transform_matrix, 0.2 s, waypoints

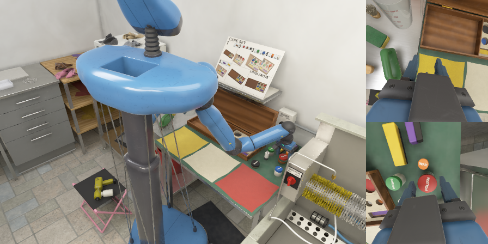R 476 -561 919, 19 -6 -98, -27 -96 0, 63. L 442 129 1027, 54 -16 -83, -28 -96 0, 44. Base. Camera -844 -687 1949, 70 44 -56, 53 -85 0
right matrix: 0.944 -0.271 0.187 0.476 -0.265 -0.963 -0.056 -0.561 0.195 0.003 -0.981 0.919; gripper: 0.063
left matrix: 0.794 -0.277 0.541 0.442 -0.228 -0.961 -0.157 0.129 0.563 0.001 -0.826 1.027; gripper: 0.044
base: 0.000 0.000 0.000

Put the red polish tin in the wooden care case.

right matrix: 0.944 -0.272 0.188 0.476 -0.266 -0.962 -0.057 -0.561 0.197 0.003 -0.980 0.912
left matrix: 0.789 -0.283 0.545 0.442 -0.237 -0.959 -0.154 0.130 0.566 -0.007 -0.824 1.028
